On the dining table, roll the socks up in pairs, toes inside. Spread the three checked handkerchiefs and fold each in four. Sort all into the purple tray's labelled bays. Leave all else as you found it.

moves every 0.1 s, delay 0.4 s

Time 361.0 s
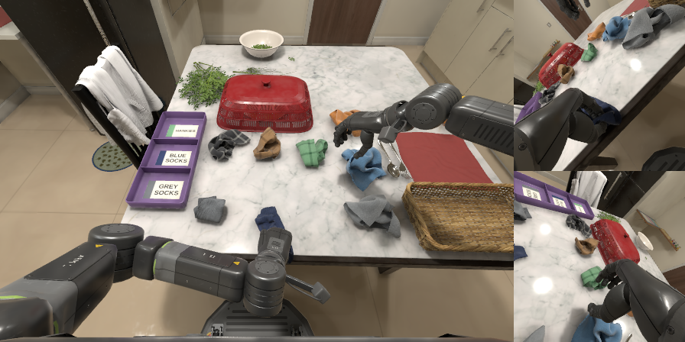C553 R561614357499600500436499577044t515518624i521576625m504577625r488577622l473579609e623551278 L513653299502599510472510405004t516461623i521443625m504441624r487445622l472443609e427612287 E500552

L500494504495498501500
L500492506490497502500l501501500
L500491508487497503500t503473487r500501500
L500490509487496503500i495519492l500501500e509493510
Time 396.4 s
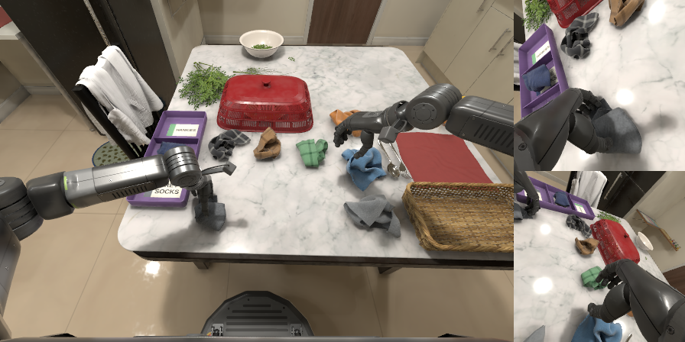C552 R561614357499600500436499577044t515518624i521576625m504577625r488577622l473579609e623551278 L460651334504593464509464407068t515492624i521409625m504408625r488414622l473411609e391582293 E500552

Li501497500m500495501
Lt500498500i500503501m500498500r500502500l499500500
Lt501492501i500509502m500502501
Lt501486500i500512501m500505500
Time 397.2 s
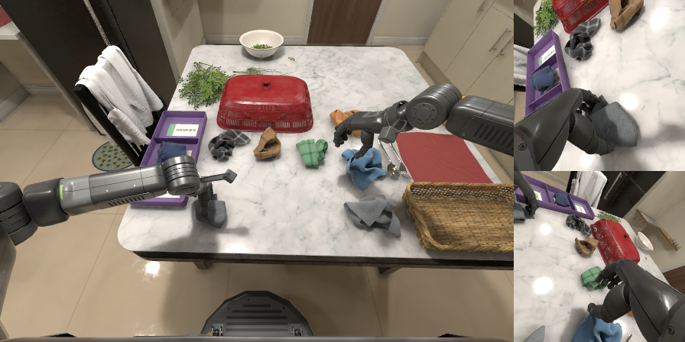C552 R561614357499600500436499577044t515518624i521576625m504577625r488577622l473579609e623551278 L460651333503595470509470405078t515496625i521402625m504404625r488409622l473410609e390582291 E500552

Li500506499m500507500r500509500l500507499
Lt500500499m500506500r500509500l499507499
Lt500501500i500502500r500507500l499505499
Lt500502500r500505500
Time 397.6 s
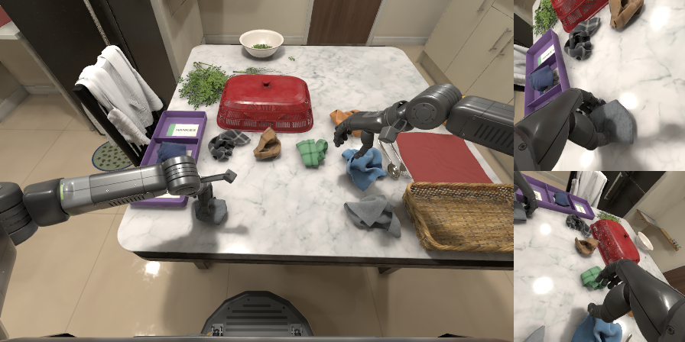C553 R561614357499600500436499577044t515518624i521576625m504577625r488577622l473579609e623551278 L460652333503595469509469405049t516479624i521417626m504412625r488413622l473414610e390582291 E500552

Ll500502500
Lm499501500
Lt499501500
hold
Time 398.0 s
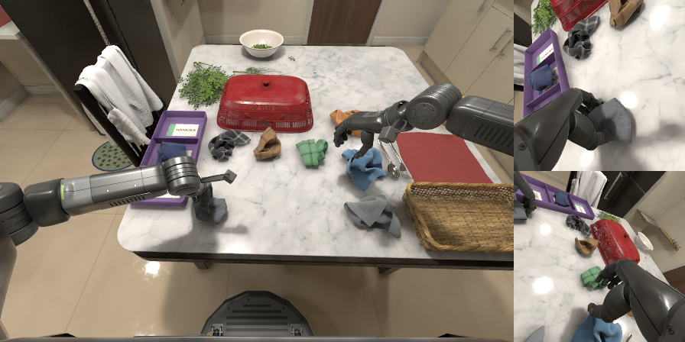C553 R561614357499600500436499577044t515518624i521576625m504577625r488577622l473579609e623551278 L460652333503595469509469406041t516477624i521423625m505420625r488425622l472423609e390582291 E500552

hold
L499499499499499500500
L498498503494499500500t500503501i500498501m500499501r500499500l500498500
L498497507489500499500i500499500r500497500l500497500
L498498508486500499500t500510500i500493500m500495500r500490500l500490500
L498498508485500499500t500504500i500498500m501500500r500495500l500494500
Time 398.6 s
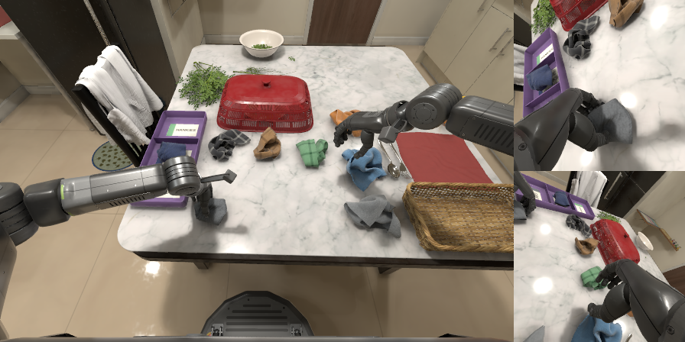C553 R561614357499600500436499577044t515518624i521576625m504577625r488577622l473579609e623551278 L460652333504595468509468406042t515479624i521423625m504421625r488427622l472425609e390582291 E500552

L498499507488500499500t500508500i500492500m501494500r500492500l500493500
L499501506491500499500t500502500i501495500m500497500r500498500l500499500
L499501506493500499500t500504500i501491500m500492500r500496500l501497500
L499502506493500499500t500499500i501493500m500495500r500500499l501501500
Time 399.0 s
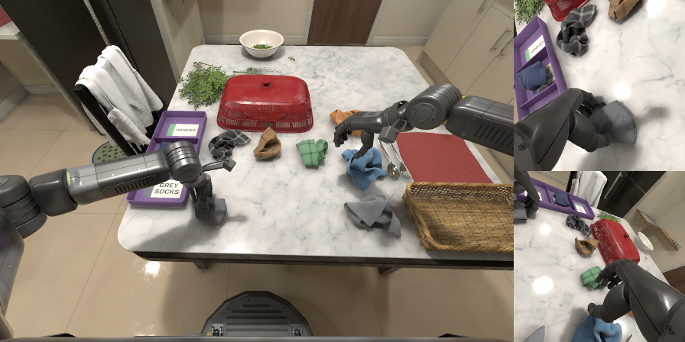C553 R561614357499600500436499577044t515518624i521576625m504577625r488577622l473579609e623551278 L460651335505587452509451413051t515487624i521421625m504420625r488419622l472417610e394581295 E500552

L499503505493500499500i500492500m500495501
L499503504492500500500t500496500i500498500m500499501r500503500l500501499
L498504503492500500500t500495500i500501500m500499501r500507500l500505499
L498504502494500499500t501488499i500506500m500501501r500508500l500508500
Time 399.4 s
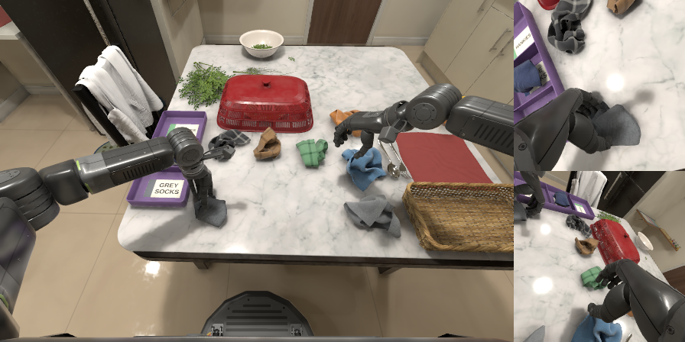C552 R561614357499600500436499577044t515518624i521576625m504577625r488577622l473579609e623551278 L460651338506582443509443419055t515490624i521420625m504419625r488416622l472413610e396581297 E500552

L499504499501500500500t501479497i500510499m500503500r500507500l500508500
L499504496509500501500t502478496i500512499m500504500r500505500l500506500e491498495
L499504495513500502500t501487497m500504500r500506500l500507500
L499504495514500502500t500497500m500503501r500506500l500506500
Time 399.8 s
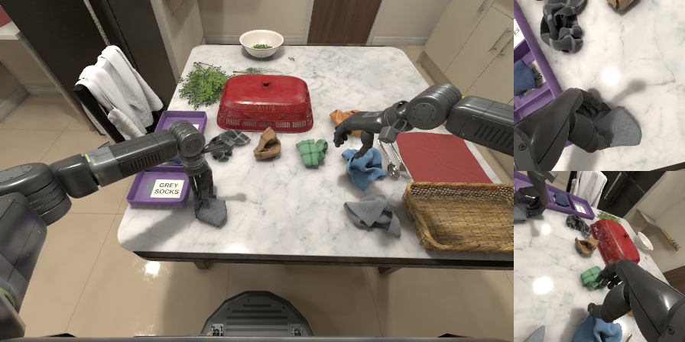C553 R561614357499600500436499577044t515518624i521576625m504577625r488577622l473579609e623551278 L459651339507575434508434425044t515483624i521424625m504424624r488423621l473420609e401581300 E500552

L500505496515500501500t499504501i500499500m500500501r500502500l500502500
L500505496515500501500t499509502i500495501r500498500l500498500
L500504496514500501500t499512503i500493502m500496502r500496500l500496500
L501503496513500501500t499511502i500493501
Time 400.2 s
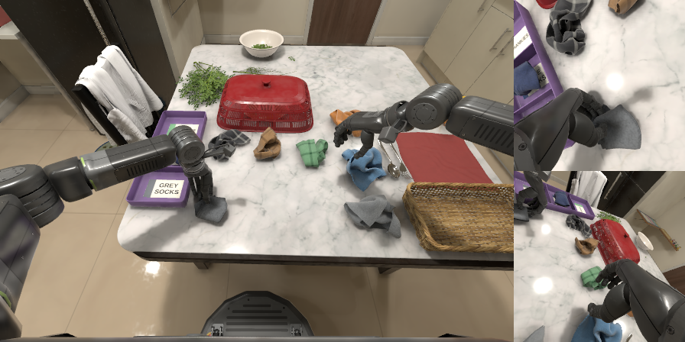C553 R561614357499600500436499577044t515518624i521576625m504577625r488577622l473579609e623551278 L459652339505583444509444417017t517464621i521435624m504429624r488430621l473428609e398581298 E500552

L503503498508498501500t500508501i500492501m500494502
L506503501503496501500t500505500i500491501m500494502
L512503505501495500500t500504501i501491502m500494502
L517504507500495500500t500502501i501491502m500494502
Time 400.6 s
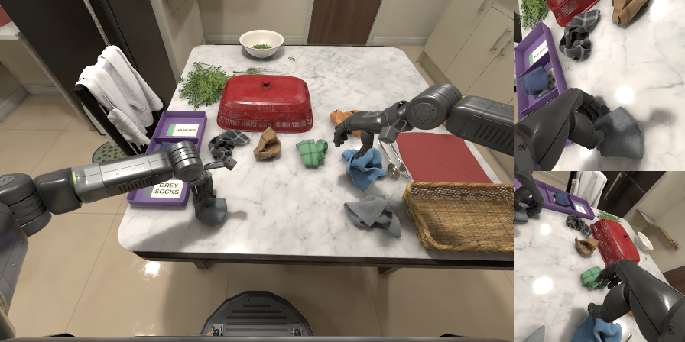C552 R561614357499600500436499577044t515518624i521576625m504577625r488577622l473579609e623551278 L460654339503594465510465407028t515476624i521434624m504432624r488428621l473426609e393582294 E500552

L521504509499495500500i501490502m500494502
L524504510499495500500t501499500m500494502e524504514
L526505511499495500500i501489502
L527505511499495500500m500494502
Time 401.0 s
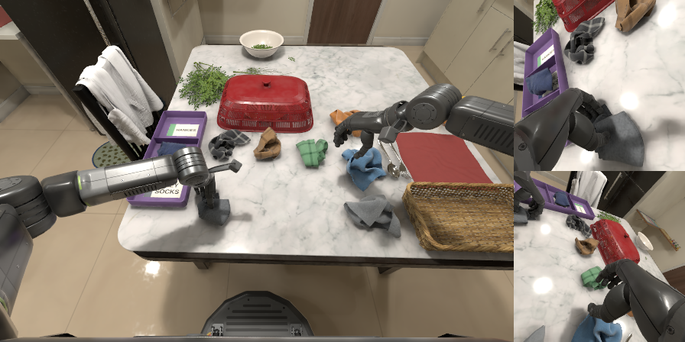C552 R561614357499600500436499577044t515518624i521576625m504577625r488577622l473579609e623551278 L463654341504595469515468406035t515481625i521431624m504430624r488428621l473426609e395583295 E500552

L527505511499496499500t500499499i501489501
L525506510499496499500
L523506509499495500500t500499500i502489501
L521506508499495500500m500495502
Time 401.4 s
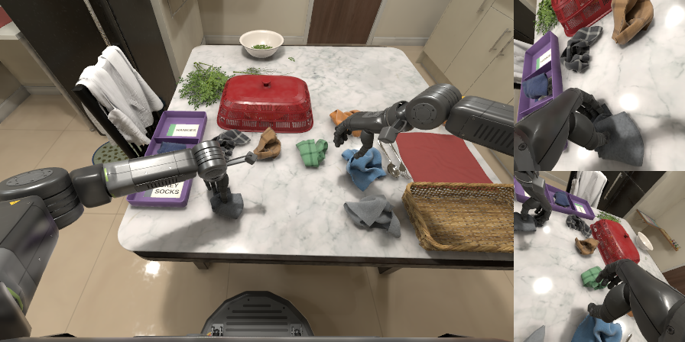C552 R561614357499600500436499577044t515518624i521576625m504577625r488577622l473579609e623551278 L473654346506595469522468408036t515480625i521430625m504428625r488428621l473426609e404585301 E500552

L521506508499496500500i501494501m500497501r500501500l500501500
L521506508499496499500t500495499i500501500m500501500r500506500l500506500
L521506508499496499500t500493499i500503500m500502500
L520506508499496499500t500495499
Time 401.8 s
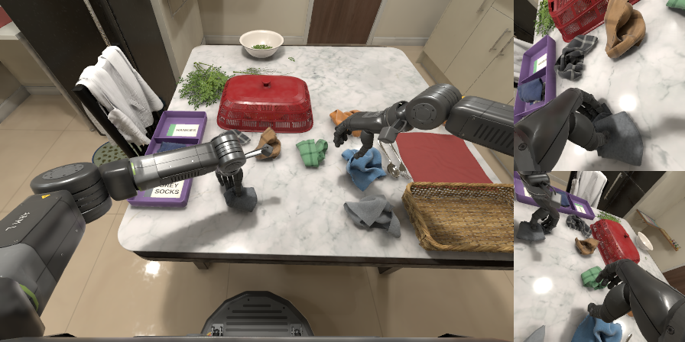C552 R561614357499600500436499577044t515518624i521576625m504577625r488577622l473579609e623551279 L484653351509595470529468410036t515479624i521428625m504427625r488428621l473426609e417587306 E500552

L521504508500496500500t501498500m500500501r500502500l500502500e526499506
L521504508500496500500r500502500l500502500
L520504509500496500500t501500500r500502500l500502500
L519503508499496499500m500498501r500502500l500502500
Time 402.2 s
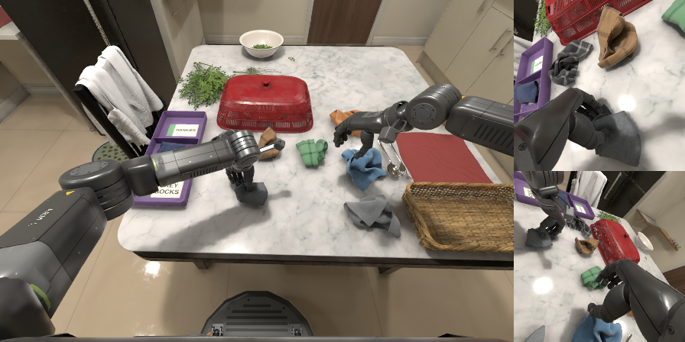C552 R561614357499600500436499577044t515518624i521576625m504577625r488577622l473579609e623551278 L491654354510595470533468411026t515474624i521434624m504432624r488433621l473431609e425587307 E500552

L512503504499497499500
hold
Lt500500501
hold
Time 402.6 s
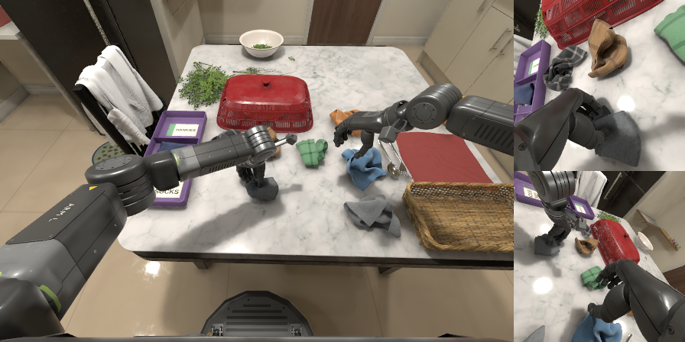C553 R561614357499600500436499577044t515518624i521576625m504577625r488577622l473579609e623551278 L499654359512595471539469413025t515475624i521436624m504434624r488435621l473433609e435586309 E500552

hold
L500497501497500498500
L500492503494500496500t500501500r500498500l500498500
L500490504493500496500t500504500i500493501m500494501r500492500l500492500
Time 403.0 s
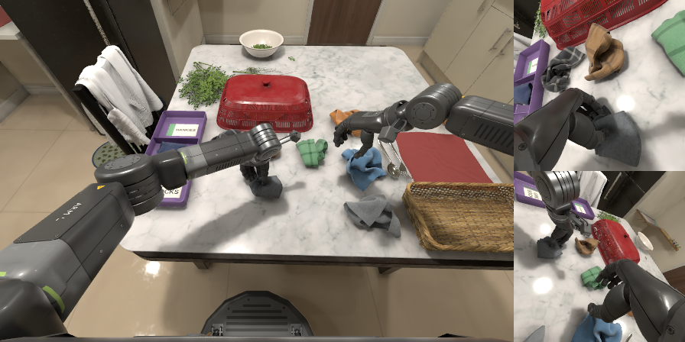C553 R561614357499600500436499577044t515518624i521576625m504577625r488577622l473579609e623551278 L501654359513595471540468414025t515475624i521436624m504434624r488436621l472434609e439586310 E500552

L501489503494501496500t500502500i500497501m500497501r500493500l500493500
L505491501500506499500t501504500i500495501m500495501r500492500l500492500
L508493499506511501500t501501500i500498500m500499500r500497500l500497500
L511496497509513503500t500503500i500497500m500497500r500497500l500497500
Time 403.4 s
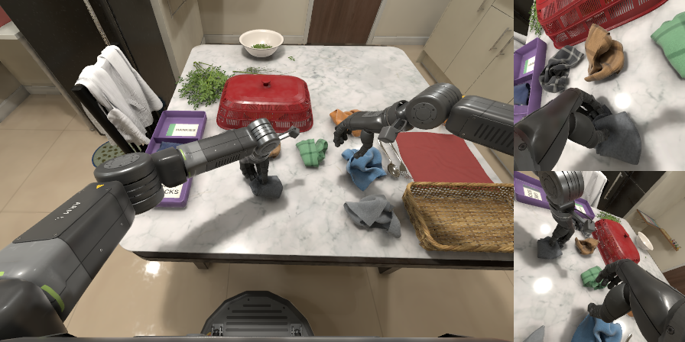C553 R561614357499600500436499577044t515518624i521576625m504577625r488577622l473579609e623551278 L502652360516593465539462416029t515476625i521432625m504432625r488435621l472433609e439586310 E500552

L509498497510512503500t500501500i500499500m500499500r500499500l500499500
L506500497510508503500
L502503497511503503500i500501500m500501500r500501500l500501500
L500506497511500503500e499502499
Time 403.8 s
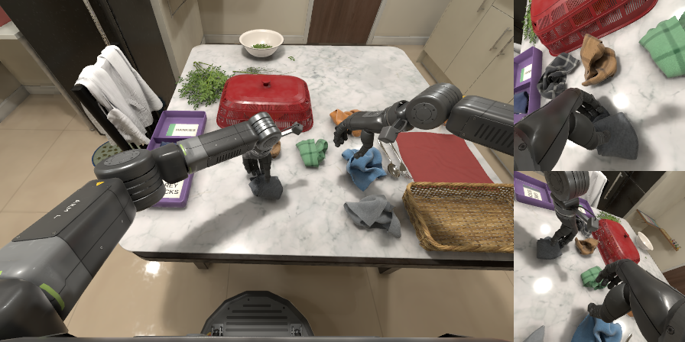C553 R561614357499600500436499577044t515518624i521576625m504577625r488577622l473579609e623551278 L504649360513593466530463412037t515479625i521427626m504427625r488427621l472425609e440584310 E500552

L500508496511500502500t500499500i500501500m500501500
L500506496511500502500i500501500m500501500
L500505495510500502500t500496500i500504500m500503500r500502500l500502500
L500502496t500495499i500503499m500501499r500507500l500507500
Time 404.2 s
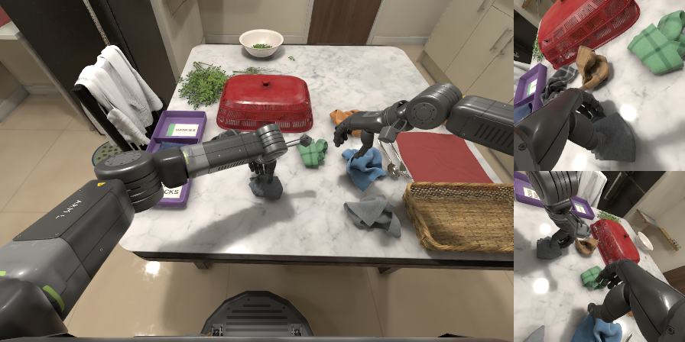C553 R561614357499600500436499577044t515518624i521576625m504577625r488577622l473579609e623551278 L506650360505598479523478405038t515480625i521426626m504426625r488426621l472424609e439585310 E500552

L499501497501500501500t501489498i500506499m500503499r500507500l500507500
L499501497t500496500i500503500m500504500r500503500l500503500
L500500496499500500500t500493499i500504500m500502500r500502500l500502500
L500500496498500499500t500502501i500500501r500502500l500502500
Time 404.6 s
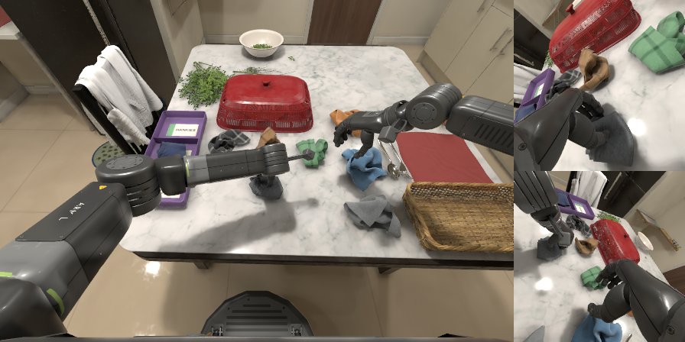C553 R561614357499600500436499577044t515518624i521576625m504577625r488577622l473579609e623551278 L507653359502600493523493403034t515478625i521429626m504429625r488428621l472426609e438586309 E500552

L500500496t500498500i500504500m500504500r500504500l500504500
L500500496t500498501i500504500
L500500496i500506500r500504500l500504500
L500499496t500498500m500504500
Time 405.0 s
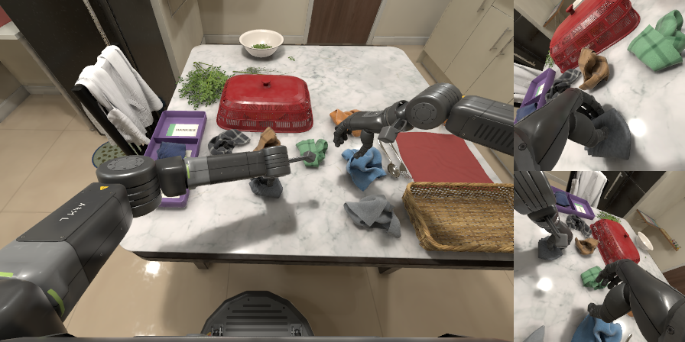C553 R561614357499600500436499577044t515518624i521576625m504577625r488577622l473579609e623551278 L507653358502600492523492403023t515470624i521434625m504432625r488434622l472432609e439587309 E500552

L500499496t500497500i500504500m500504500r500504500l500504500
L500499496m500505500
Lt500497499i500504499m500501500r500504500l501504500
Lt501486495i500510496m500504498r500505500l501505500
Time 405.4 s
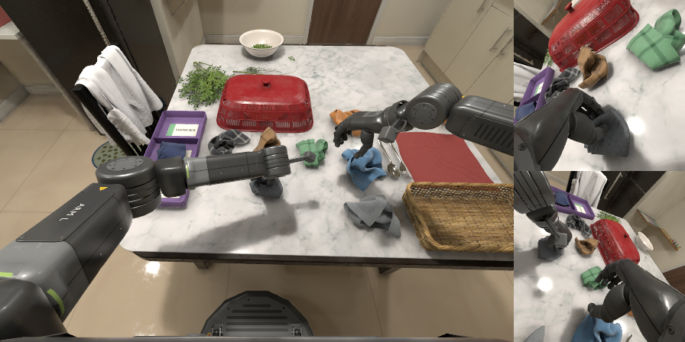C553 R561614357499600500436499577044t515518624i521576625m504577625r488577622l473579609e623551278 L507653357502600491524491403015t515467624i521439626m504436625r488438622l472437609e438587309 E500552

Lt503477490i499514494m500506497r500505500
Lt502481493i499511496
Lt502484495i499509498m501504499
L499499499t502485495i500509497
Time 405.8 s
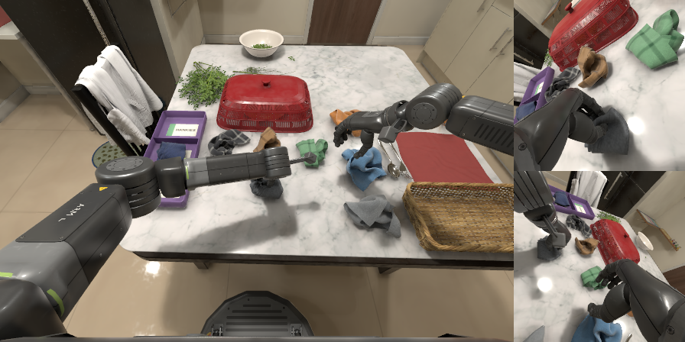C553 R561614357499600500436499577044t515518624i521576625m504577625r488577622l473579609e623551278 L507653356502600491523491403009t515465624i521442625m504439625r488442622l472441609e438587309 E500552

Ll500501500
Lm500505499r500502500l500502500
L500499499t502486495i499509497
Lt502481492i499512496m500506498
L500497498t503472487i499517493m500508496
L499496497502500501500t504471486r500502499
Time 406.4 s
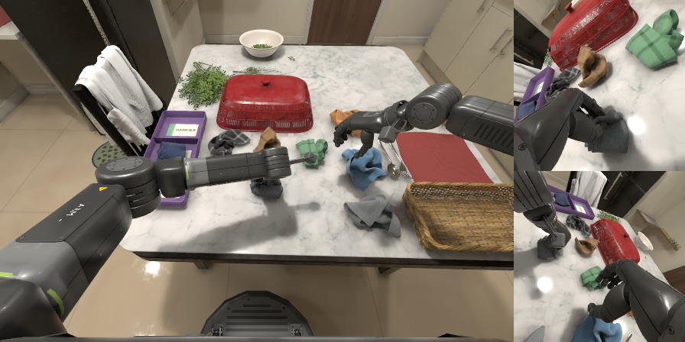C553 R561614357499600500436499577044t515518624i521576625m504577625r488577622l473579609e623551278 L507653356502600491523491403005t515463623i521444625m504440625r488446622l473445609e438587309 E500552

L499493495506502501500i498517492
L499489492509504502500m501508497
L498486490510505502500t504471486i499518492
L498485488511505502500e492494502
L498486486513507502500l500501500
